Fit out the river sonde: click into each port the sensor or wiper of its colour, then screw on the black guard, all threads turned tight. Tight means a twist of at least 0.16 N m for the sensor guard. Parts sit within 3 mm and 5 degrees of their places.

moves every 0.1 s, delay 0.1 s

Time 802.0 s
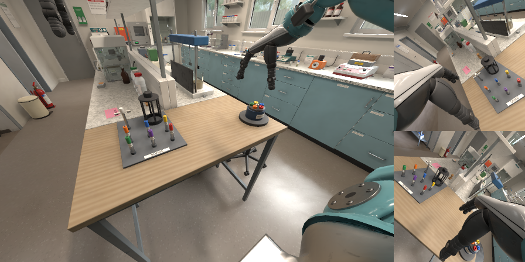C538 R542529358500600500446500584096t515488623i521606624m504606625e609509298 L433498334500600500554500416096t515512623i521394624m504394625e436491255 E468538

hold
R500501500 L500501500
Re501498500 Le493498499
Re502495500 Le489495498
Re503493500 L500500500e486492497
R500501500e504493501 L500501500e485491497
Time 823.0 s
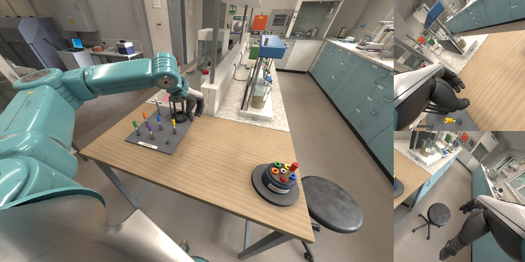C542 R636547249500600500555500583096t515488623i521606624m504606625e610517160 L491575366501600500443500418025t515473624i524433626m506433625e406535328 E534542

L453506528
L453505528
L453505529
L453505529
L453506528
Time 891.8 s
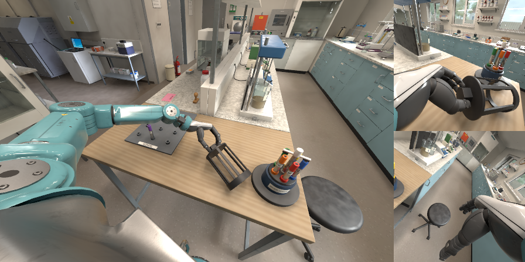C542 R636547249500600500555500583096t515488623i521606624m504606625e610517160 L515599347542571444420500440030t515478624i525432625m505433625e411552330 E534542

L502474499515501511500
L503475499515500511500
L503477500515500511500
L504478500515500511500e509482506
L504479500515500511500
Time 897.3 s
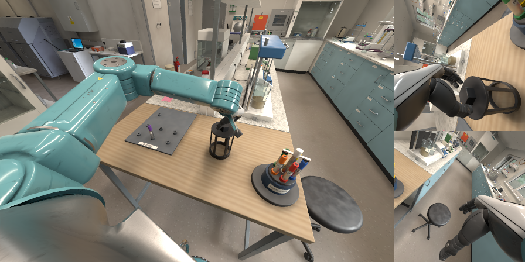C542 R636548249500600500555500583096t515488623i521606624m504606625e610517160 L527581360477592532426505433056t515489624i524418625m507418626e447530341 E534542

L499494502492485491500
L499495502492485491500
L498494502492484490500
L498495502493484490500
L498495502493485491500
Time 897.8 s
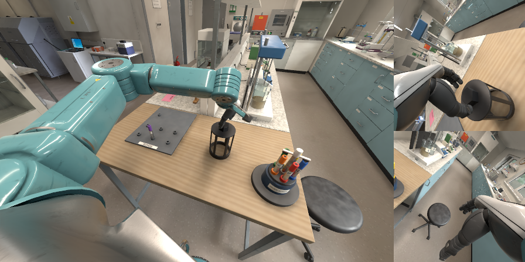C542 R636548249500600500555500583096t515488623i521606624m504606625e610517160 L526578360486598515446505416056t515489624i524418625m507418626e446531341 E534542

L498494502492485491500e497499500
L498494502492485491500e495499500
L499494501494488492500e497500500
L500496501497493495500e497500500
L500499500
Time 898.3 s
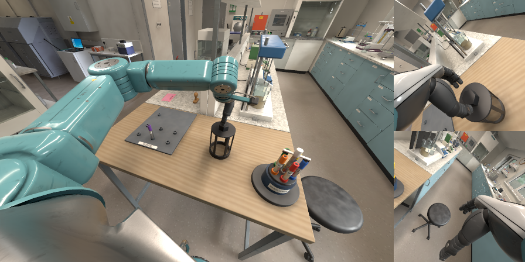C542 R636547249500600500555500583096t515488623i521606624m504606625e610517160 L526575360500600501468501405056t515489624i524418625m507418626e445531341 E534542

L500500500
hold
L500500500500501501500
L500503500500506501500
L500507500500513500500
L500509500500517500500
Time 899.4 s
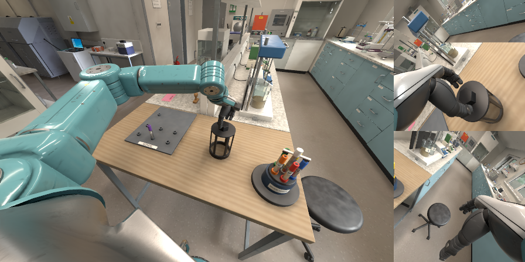C542 R636547249500600500555500583096t515488623i521606624m504606625e610517160 L526580360499600500439500421055t515488624i524418625m507418625e437535341 E534542

L500512500500502500500t500495500i500505500m500504500
L500508500t500496500i500505500m500504500
Lt500496500m500505500e500499500
Lt500496500i500505500
Lt500496500i500504500m500504500
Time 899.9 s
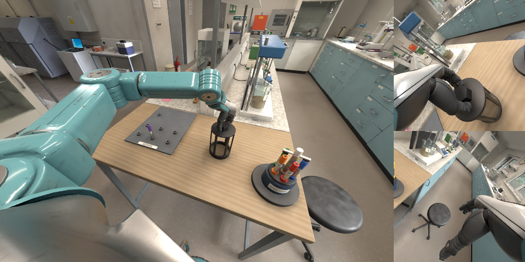C542 R636547249500600500555500583096t515488623i521606624m504606625e610517160 L526585360499600500434500424040t515481624i524426625m507426625e437537340 E534542

Lt500496500i500504500m500505500
Lt500501500i500504500
Lt501492499i499503500m499503499
Lt502479495i498508498m499508497
Lt503467490i498513496m499513495
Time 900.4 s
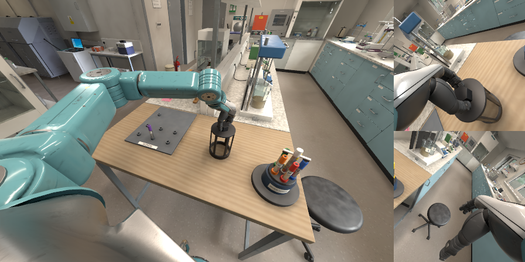C542 R636547249500600500555500583096t515488623i521606624m504606625e610517160 L526585360499600500435500424033t515478624i524430625m506430625e437537341 E534542

Li498514496
L500497500t503468489i498517495m500516494
L500491500
L500481500t502469489
L501471499
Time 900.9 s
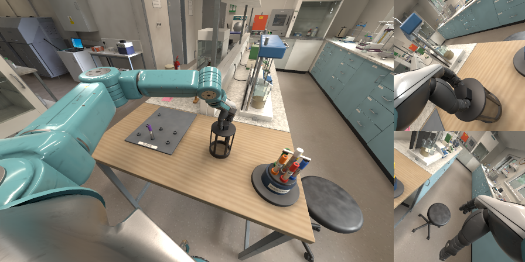C542 R636547249500600500555500583096t515488623i521606624m504606625e610517160 L526582360499600500435499424032t515477624i523430625m507430625e437536340 E534542

L503461497500498500500
L507454494500497500500e510476499
L510449491500497500500e515472499
L514449487500497500500e520474498
L518452484500496500500e525473496
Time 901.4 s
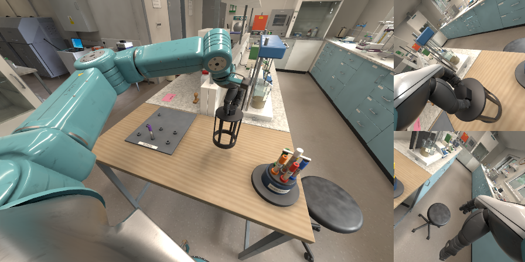C542 R636547249500600500555500583096t515488623i521606624m504606625e610517160 L529561357499600500437500422031t515477624i523430625m507430625e440526340 E534542

L523454480500496500500
L526459477500496500500
L530461474500496500500
L531465472500495500500
L533469470501495500500
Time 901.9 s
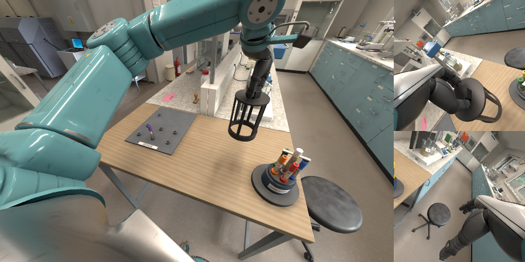C542 R636548249500600500555500583096t515488623i521606624m504606625e610517160 L544538345499600500444499417031t515477624i523430625m507430625e461511335 E534542

L534472469501496500500
L536474468500496500500e539479475
L536476468500496499500e540479471
L537479467500496499500e541483468
L537486467500497500500e540490467
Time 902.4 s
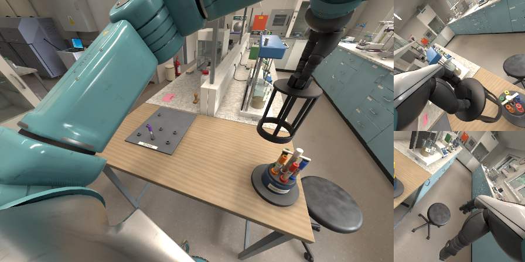C542 R636548249500600500555500583096t515488623i521606624m504606625e610517160 L563525328500600500451500413031t515477624i523430625m507430625e483501322 E534542

L534498469500498500500e535494470
L528509476e524497477
L516515486501499499500e511499489
L506515495e502501498
L501509499
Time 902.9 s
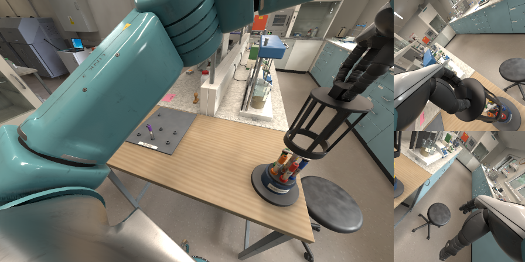C542 R636548249500600500555500583096t515488623i521606624m504606625e610517160 L574528318499600500453500412031t515477624i523430625m507430625e493499312 E534542

hold
hold
L500504500
L500511501
L500520501499500500500
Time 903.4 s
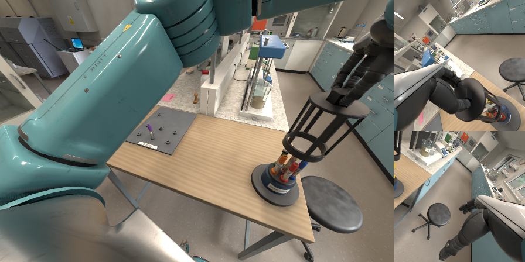C542 R636547249500600500555500583096t515488623i521606624m504606625e610517160 L574531318500600500453500412031t515477624i523430625m507430625e493500313 E534542

L500527501
L500533500
L500536500
L500538500499500500500e500515510
L500537501e499514509
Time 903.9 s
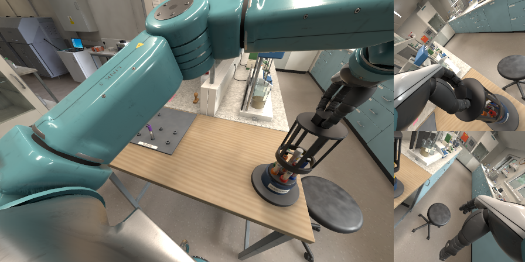C542 R636547249500600500555500583096t515488623i521606624m504606625e610517160 L575548318500600499453499412031t515477624i523430625m507430625e493508319 E534542

L500531500
L500524499
L500513499i499516496
L500504500
hold
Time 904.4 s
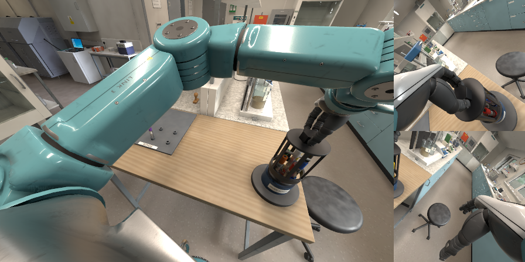C542 R636548249500600500555500583096t515488623i521606624m504606625e610517160 L575559318500600499453499412031t515477624i524430625m507430625e493512321 E534542

hold
L500503500500500501500
L500507500
L500509500
L500509500
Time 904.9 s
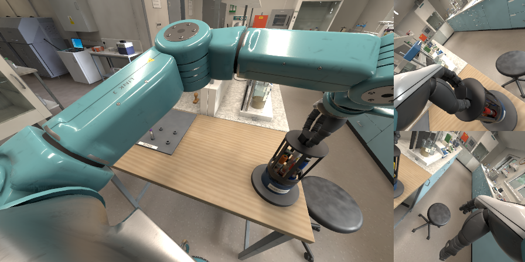C542 R636548249500600500555500583096t515488623i521606624m504606625e610517160 L575562318499600499453498412031t515477624i525430625m507430625e494514321 E534542

L499508500
L499506500500503500500
L500503500500521500500
L500501500499541500500e474509522
L500501500499551500500
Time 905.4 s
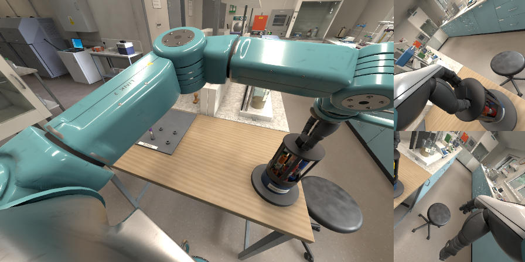C542 R636548249500600500555500583096t515488623i521606624m504606625e610517160 L575564318499600499430498429031t515477624i525430625m507430625e488517327 E534542

L500501500499553499500
L500501500499553499500
L500501500499552500500e492523509
L500501500499551500500
L500501500499551499500
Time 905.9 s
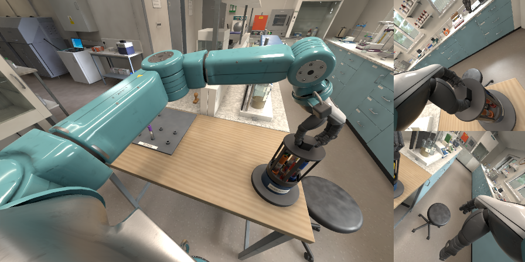C542 R636548250500600500555500583096t515488623i521606624m504606625e610518160 L575564318498600499401499514031t515477624i525430625m507430625e482528333 E534542

L500501500500552499500
L500501500500552499500
L500499499500537499500
L500496499500517500500
L500495500501504500500
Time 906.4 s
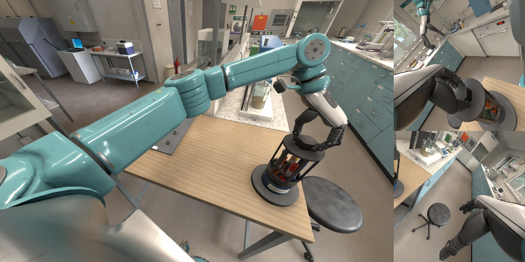C542 R636548250500600500555500583096t515488623i521606624m504606625e610518160 L574564318499600498433501574031t515477624i525430625m507430625e494533326 E534542

hold
hold
L499497499501500499500t502480495i499510498m499510497
L499498499t500497500i500502500m500502500
L500499498t500501500i500499500m500499500
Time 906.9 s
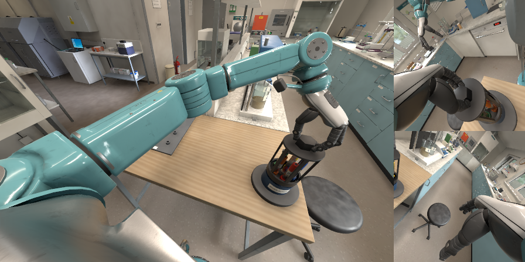C542 R636548249500600500555500583096t515488623i521606624m504606625e610518160 L574564318500600499433500574033t515478624i525430626m507429626e493533326 E534542

L500500497501499500500t500501500i500499500m500499500
L500501496501496500500t500501499i500498499m500498499
L500502494500493500500t501501500i500497500m500497500
L500502493499489500500t501505500i500493500m500493500e489499508
L501502492500486500500t502510499i499488500m500488500
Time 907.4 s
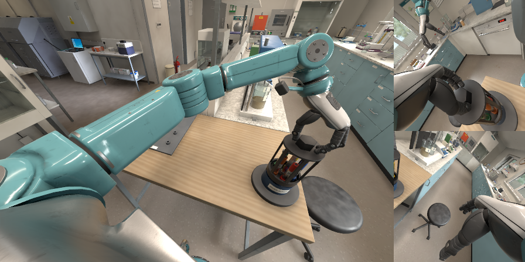C542 R636548250500600500555500583096t515488623i521606624m504606625e610518160 L575564316500600500426500567044t513485625i525426625m507425625e491533328 E534542

L503501491500484500500t503515499i499485500m499484500
L504501491500484500500t503519499i499483500m499483500
L504502493500484500500t501518499i500483500m499482500
L505504495500484500500t499514499i500486500m500483500
L505505497500484500500i500490499
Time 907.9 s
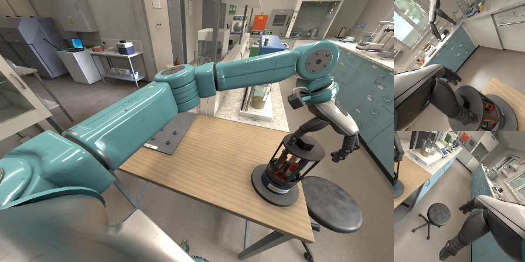C542 R636548250500600500555500583096t515488623i521606624m504606625e610518160 L577566312500600500410500544095t516510623i524400626m506399626e487532331 E534542

L505506500500485500500i500494499
L505505514500488500500e498496501
L507503529500492500500
L515503535500493500500t500497501
L524503530500494499500
